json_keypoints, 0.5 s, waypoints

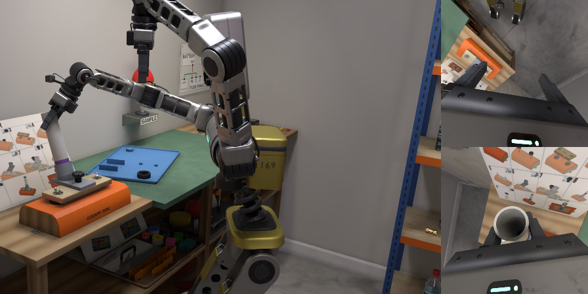R 637 -167 284, 52 10 -85, -9 -98 -17, 47. L 308 147 514, 0 0 -100, 0 100 0, 110. Base. Camera 241 1430 696, -11 -95 -28, -99 10 7
{"right": {"points": [574.8, -179.8, 386.5, 639.9, -134.4, 290.3, 633.7, -200.4, 278.6]}, "left": {"points": [308.1, 147.7, 634.1, 308.1, 212.3, 513.9, 308.0, 82.3, 514.3]}, "base": [0.0, 0.0, 0.000]}

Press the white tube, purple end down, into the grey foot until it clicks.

{"right": {"points": [571.4, -177.3, 374.5, 635.9, -137.1, 277.3, 630.5, -193.2, 267.3]}, "left": {"points": [308.0, 147.7, 634.1, 307.9, 212.4, 513.9, 307.9, 82.4, 514.3]}}
